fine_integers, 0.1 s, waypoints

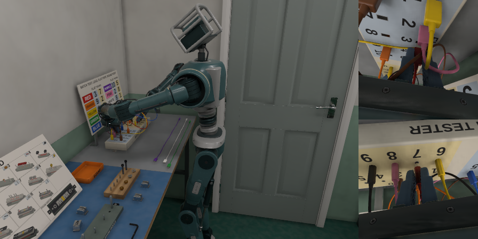R 483 -211 79, 54 12 -84, -21 98 0, 10. L 548 0 81, 1 -55 -84, 100 1 1, 15. Base. Camera -149 1355 711, 20 -91 -36, -98 -21 0
48254,-21124,7903,-2729,25483,824,1011,54803,39,8122,18861,18945,-5551,1471,0,0,0

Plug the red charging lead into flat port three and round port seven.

48020,-21233,5230,-2726,25487,816,0,54819,387,5326,18844,18943,-5552,0,-19,35,-1
